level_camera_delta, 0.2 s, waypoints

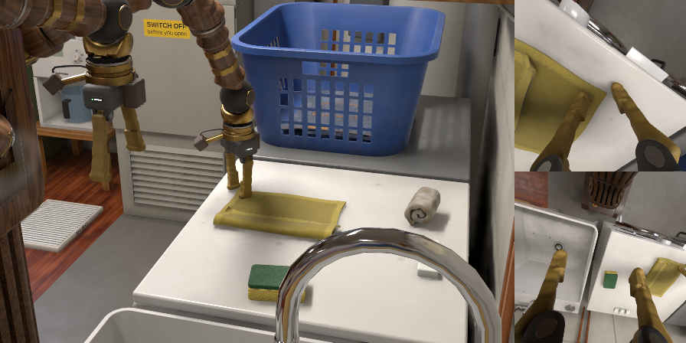R -208 399 925, 0 100 0, 28 0 96, 100. L -44 652 1343, 0 100 0, -52 0 86, 37. Camera 670, 0 42 91, 100 1 0

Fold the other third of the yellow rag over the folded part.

R501501500 L500500499500500501501
